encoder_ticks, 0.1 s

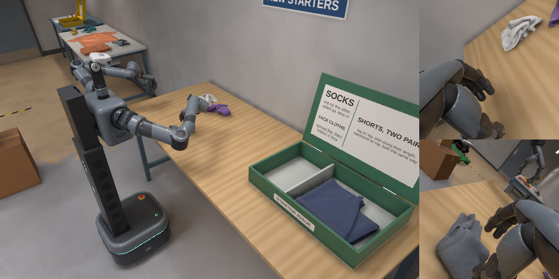R joints 41 63 -35 110 118 -70 -56, 495 -112 93, -4 24 -97, -15 96 24, 56, tips 16 10 124, 27 83 125, 6 83 125, -16 83 121. L joints 74 118 -77 139 73 -51 56, 495 343 184, 0 0 -100, -100 -8 0, 47, tips 16 -15 124, 26 -78 125, 6 -78 124, -15 -78 121. Torso joints 569. Base. Camera -363 -1563 1076, 48 67 -56, 79 -61 -6
2520,2768,1647,3296,3388,1250,1408,56,16,10,124,27,83,125,6,83,125,-16,83,121,2894,3387,1174,3634,2875,1471,2690,47,16,-15,124,26,-78,125,6,-78,124,-15,-78,121,569,0,0,2048

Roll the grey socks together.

2501,2785,1651,3320,3375,1284,1434,57,17,10,124,27,83,125,6,84,125,-16,84,121,2894,3388,1174,3635,2875,1471,2690,47,17,-16,124,27,-78,125,6,-79,124,-15,-79,121,569,0,0,2048
